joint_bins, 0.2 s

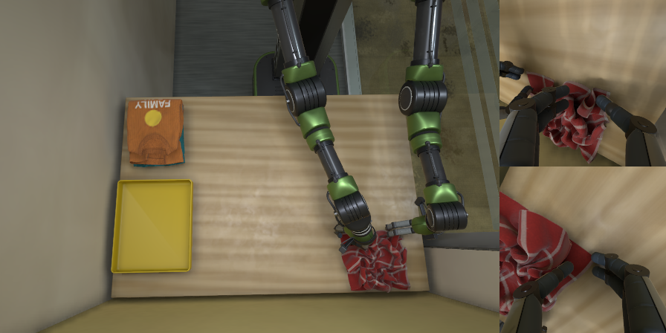R joints -17 58 40 20 -56 144, 812 29 31, 13 0 -99, -69 -72 -9, 26, tips 0 -22 145, 12 21 147, -12 21 147. L joints -1 59 42 -16 -93 -90, 798 188 42, 13 -41 -90, 4 91 -40, 39, tips 0 28 146, 12 -27 147, -12 -27 147. Torso joints 444. Base. Camera 807 -305 1093, -22 2 -97, 3 100 1

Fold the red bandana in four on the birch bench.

128 128 129 128 127 128 53 128 128 128 128 128 128 128 128 128 128 128 129 128 127 128 78 128 128 128 128 128 128 128 128 128 126 128 128 128
